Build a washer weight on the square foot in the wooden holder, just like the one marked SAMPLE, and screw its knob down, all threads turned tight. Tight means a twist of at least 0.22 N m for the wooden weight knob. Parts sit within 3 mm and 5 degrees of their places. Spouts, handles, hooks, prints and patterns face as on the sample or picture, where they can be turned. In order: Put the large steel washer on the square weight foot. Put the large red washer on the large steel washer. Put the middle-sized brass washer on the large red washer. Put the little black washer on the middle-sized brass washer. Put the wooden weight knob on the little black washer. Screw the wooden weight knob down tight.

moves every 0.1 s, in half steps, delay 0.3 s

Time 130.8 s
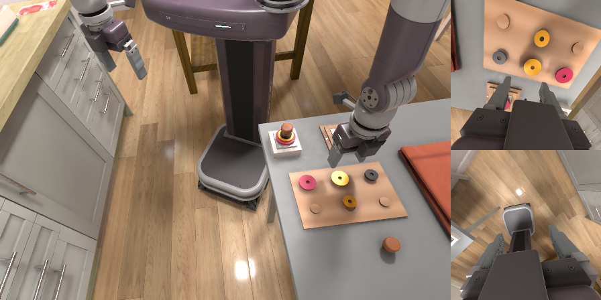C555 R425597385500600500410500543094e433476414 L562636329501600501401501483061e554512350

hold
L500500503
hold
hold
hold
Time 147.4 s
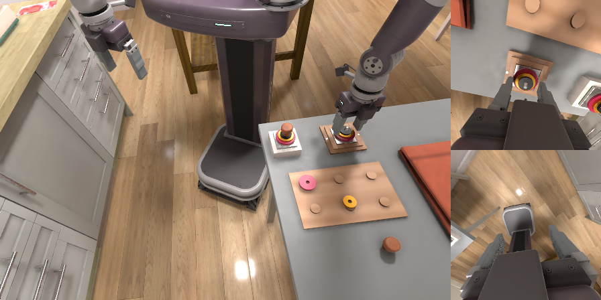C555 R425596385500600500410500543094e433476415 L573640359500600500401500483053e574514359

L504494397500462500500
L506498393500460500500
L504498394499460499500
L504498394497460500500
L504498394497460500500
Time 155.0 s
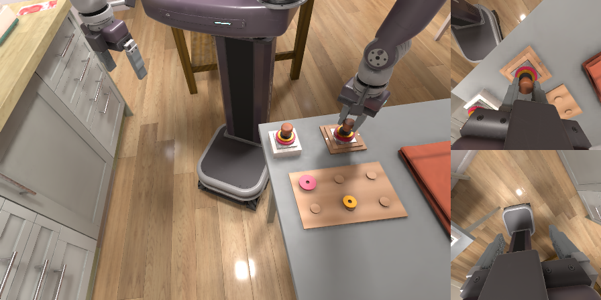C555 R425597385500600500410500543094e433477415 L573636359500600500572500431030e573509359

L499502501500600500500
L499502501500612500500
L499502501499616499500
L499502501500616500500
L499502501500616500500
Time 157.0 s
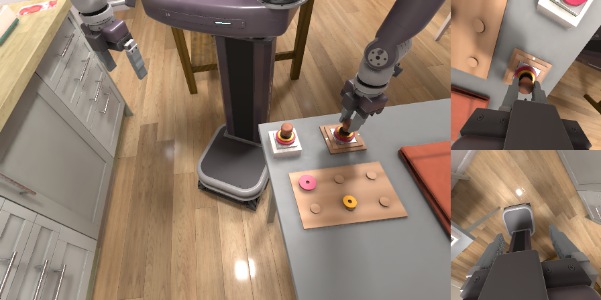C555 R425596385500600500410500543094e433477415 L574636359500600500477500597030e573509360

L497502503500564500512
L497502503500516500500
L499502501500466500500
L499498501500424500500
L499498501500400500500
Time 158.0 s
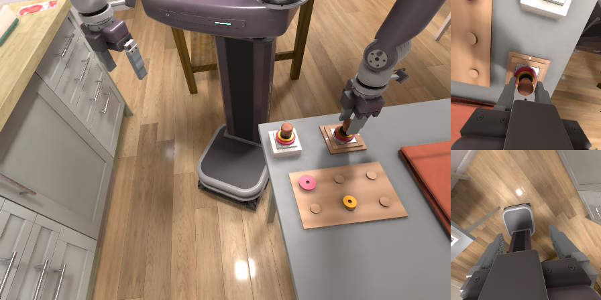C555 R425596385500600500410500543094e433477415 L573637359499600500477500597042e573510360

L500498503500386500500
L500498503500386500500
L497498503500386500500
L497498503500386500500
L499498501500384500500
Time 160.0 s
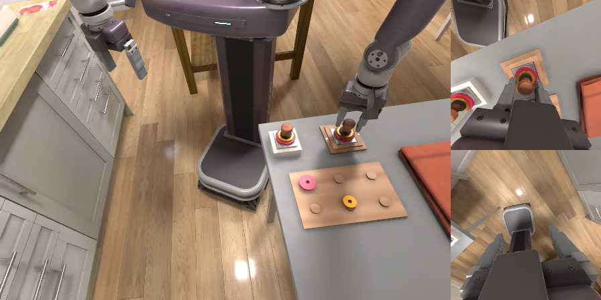C555 R425596385500600500410500543094e433477415 L573637359500600501594500467042e573510360

L497498503500434500500
L499498501500462500500
hold
hold
hold
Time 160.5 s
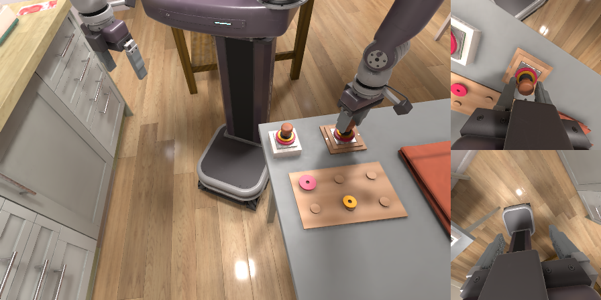C555 R425597385500600500410500543094e433477415 L573637359500600501590500545042e572510361

L500498503500524500460
L500498503500550500500
L497498503499580499500
L497498503499602499500
L499498501500612500500
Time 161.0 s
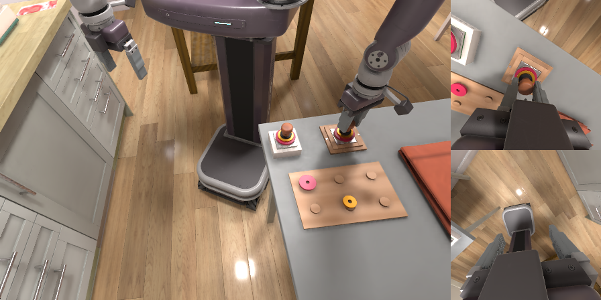C555 R425597385500600500410500543094e433477415 L573637359500600501593500537030e572510361

L499498501500614500500
L499498501500614500500
L499498501500614500500
L499498501500614500500
L499498501500614500500
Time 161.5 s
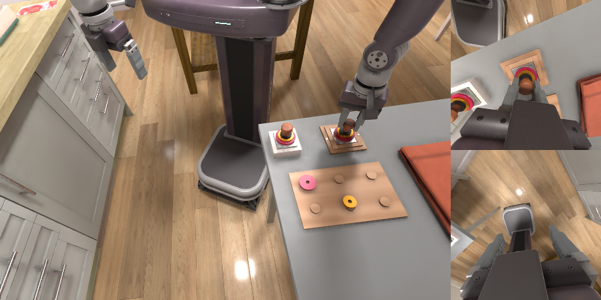C555 R425596385500600500410500543094e433477415 L573637359501600500585500448030e572510360

L499498501500614500500
L499498501500614500500
L499498501500614500500
L499498501500614500500
L499498501500616500500
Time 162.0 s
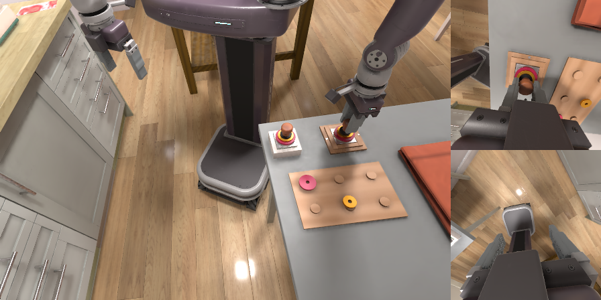C555 R425596385500600500410500543094e433477415 L573637359500600500498500400030e572510360

L499498501500614500500
L499498501500614500500
L497498503500614500500
L497498503500614500500
L497498503500614500500
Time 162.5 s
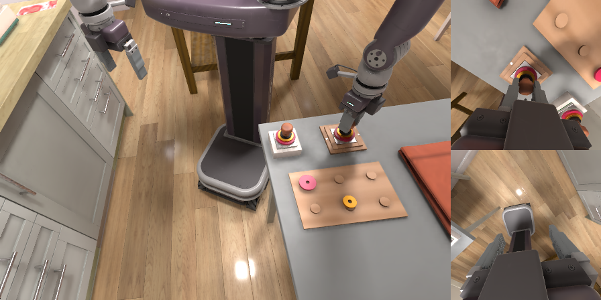C555 R425596385500600500410500543094e433477415 L573637359500600500413500451030e572510361

L499498501500614500500e497500500
L499498501500616500500
L499498501500616500500e497500500
L499498501500614500500
L499498501500612500500e499500499
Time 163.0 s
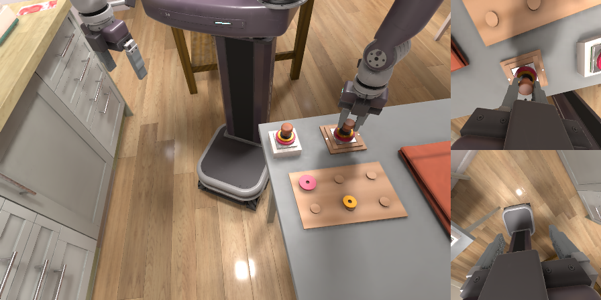C555 R425596385500600500410500543094e433477415 L573637359500600500413500549030e572510362

L499498501499614499500
Re501498499 L499498501499616499500e500500497
L499498501500610500500
L499498501500592500500
L499498501499562499511
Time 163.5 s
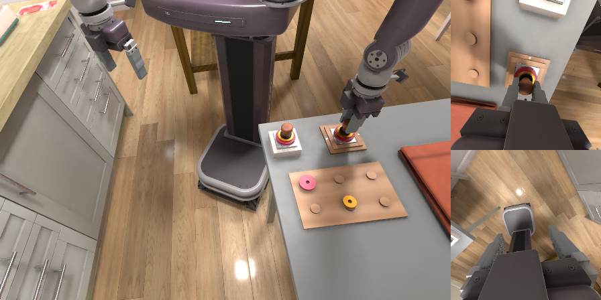C555 R425597385500600501410500543094e433476414 L573637359500600500498500600030e571510362

L497498503499514499500
L499498501500466500500
L499498501500424500500
L499498501500398500500
L499498501500388500500
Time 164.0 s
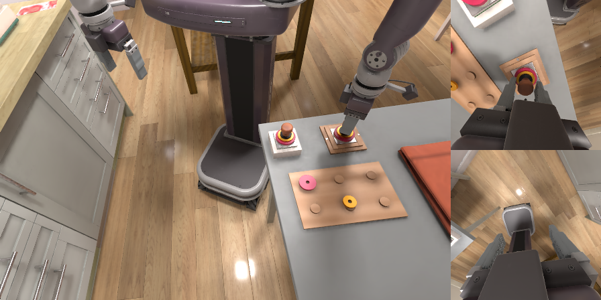C555 R425597385500600500410500543094e433476414 L573637359500600500547500588041e571510362

L499498501500386500500
L499498501500384500500
L499498501499386501500
L499498501499386501500
L497498503500386500500
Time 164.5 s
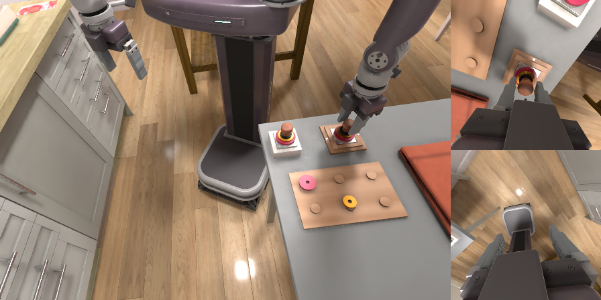C555 R425597385500600500410500543094e433476414 L573637359500600501457499590041e570510363

L498498504500386500500
L501498501500388500500
L500498500500388500500e497500505
L499498501500388500500e499502501
L499498501500386500500e497502503
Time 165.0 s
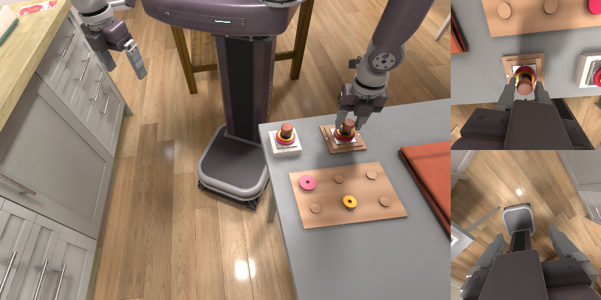C555 R425597385500600500410500543094e433476414 L573637359499600500400499508041e567511366

L499498501500386500500
L499498501500386500500e499500501
L500498503500386500500e499500501
L500498503500388500500e500500503
L499498501500388500500e500500500
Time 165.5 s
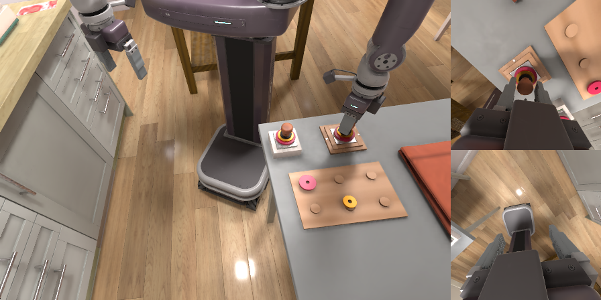C555 R425596385500600500410500543094e433477415 L573637359500600499442499419041e567511366

L499498501500386500500e500500500
L499498501500386500500e501500501
L499498501500388500500e500500503
L499498501500386500500e500500503
L499498501500388500500e500500503
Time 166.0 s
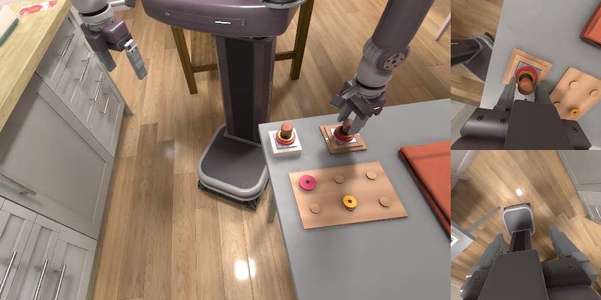C555 R425597385500600500410500543094e433476415 L573637359500600499540499408041e567511366

L500498500500386500500
L500498500500388500500e500500503
L500498503500392500500e498500504
L500498503500412500500e498500504
L499498501500434500500e499500501
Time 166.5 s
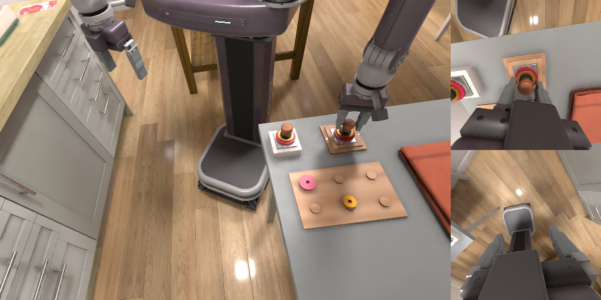C555 R425597385500600500410500543094e433476414 L573637358500600499599500488041e567511366

L499498501500464500500e535496461
Le533496462
Le527496467
Le523498471
L499498501500500500500
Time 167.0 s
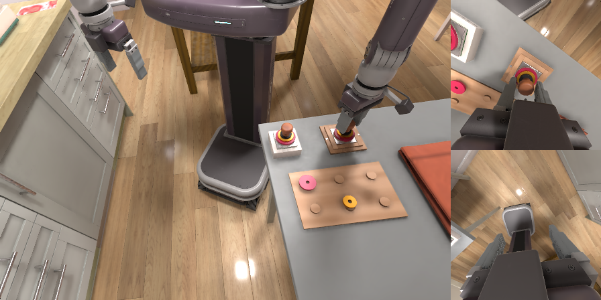C555 R425597385500600500410500543094e433477415 L573637358499600499589501546041e568511365

hold
L500498500500504500460
L502498496497526503500
L499498496497550503500
L499498499499580501500
L499498499499602501500
